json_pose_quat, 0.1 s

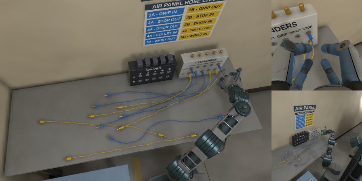R 586 -396 172, 69 -42 -58, -72 -38 -58, 37, tips 0 -28 157, 27 0 157, 0 28 157, -28 0 158. Base. Camera 176 331 1226, 43 -16 -89, -33 -94 1
{"arm": {"position": [0.586, -0.396, 0.172], "rotation": [0.058, -0.696, 0.554, -0.454], "gripper": 0.037, "thumb": [0.000, -0.028, 0.157], "index": [0.027, 0.000, 0.157], "middle": [0.000, 0.028, 0.157], "ring": [-0.028, 0.000, 0.158]}, "base": [0.000, 0.000, 0.000]}

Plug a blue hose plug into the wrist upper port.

{"arm": {"position": [0.541, -0.378, 0.158], "rotation": [-0.009, -0.621, 0.646, -0.443], "gripper": 0.034, "index": [0.024, 0.000, 0.156], "middle": [0.000, 0.025, 0.156], "ring": [-0.025, 0.000, 0.157]}}
